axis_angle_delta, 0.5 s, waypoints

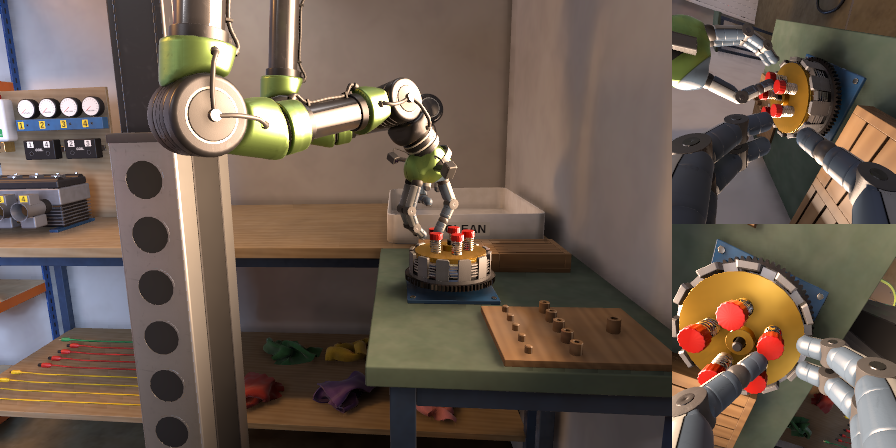R 348 15 973, 1 1 -100, -87 -49 -1, 23, tips 0 -23 146, 12 19 147, -12 17 146. L 361 175 1015, 9 -87 -48, -20 46 -87, 20, tips 0 19 146, 12 -18 146, -12 -18 147. Base. Camera 295 -873 1167, -13 97 -20, 99 12 -3

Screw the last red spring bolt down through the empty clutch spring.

right position: 1.6 -0.5 -0.1; rotation: -0.76 0.44 -0.47 0.2; gripper: 1.8; thumb: 0.0 0.6 -0.1; index: 0.0 -0.1 -0.1; middle: 0.0 0.2 0.0
left position: 0.0 -0.1 0.0; rotation: 0.82 -0.51 0.26 0.1; gripper: 2.0; thumb: 0.0 0.0 0.0; index: 0.0 0.0 0.0; middle: 0.0 0.0 0.0
base: 0.0 0.0 0.0
